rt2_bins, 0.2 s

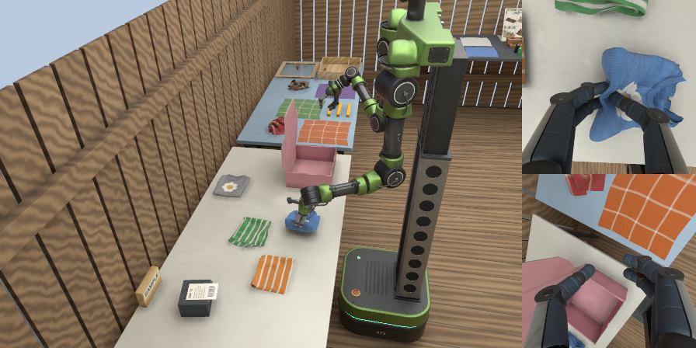R 409 -487 273, 37 -8 -92, -81 -51 -28, 40, tips 0 -29 146, 12 28 146, -12 28 147. L 431 301 71, 29 0 -96, 0 -100 0, 0, tips 0 7 140, 12 -9 144, -12 -10 144. Base. Camera 167 1668 1299, 24 -79 -56, -97 -25 -7

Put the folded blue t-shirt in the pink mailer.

0 128 128 128 128 128 128 175 128 128 128 128 128 128 128 128 128 128 121 141 128 128 128 255 128 128 128 128 128 128 128 128 128 128 128 128
